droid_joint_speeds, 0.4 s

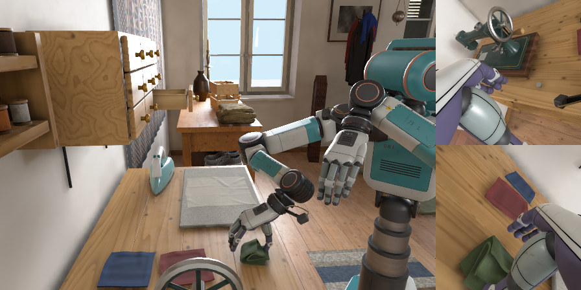R joints 71 51 -76 115 28 -102 96, 557 -272 34, 5 -13 -99, 76 -64 12, 84, tips 15 -2 122, 21 96 121, 4 97 123, -13 97 120, -28 96 102. L joints 92 10 -61 107 51 -116 77, 515 -78 265, 0 0 -100, -100 0 0, 93, tips 15 10 122, 21 -103 119, 4 -105 123, -13 -106 119, -28 -102 98. Torso joints 290. Camera 1149 123 570, -72 -62 -31, -65 76 0

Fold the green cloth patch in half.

[-0.04, 0.05, -0.01, 0.02, -0.03, 0.04, 0.01, 0.10, 0.000, 0.000, 0.000, 0.000, 0.000, 0.000, 0.000, 0.000, 0.000, 0.000, 0.000, 0.000, 0.000, 0.000, 0.000, 0.00, 0.00, 0.00, 0.00, 0.00, 0.00, 0.00, 0.00, 0.000, 0.000, 0.000, 0.000, 0.000, 0.000, 0.000, 0.000, 0.000, 0.000, 0.000, 0.000, 0.000, 0.000, 0.000, 0.000]
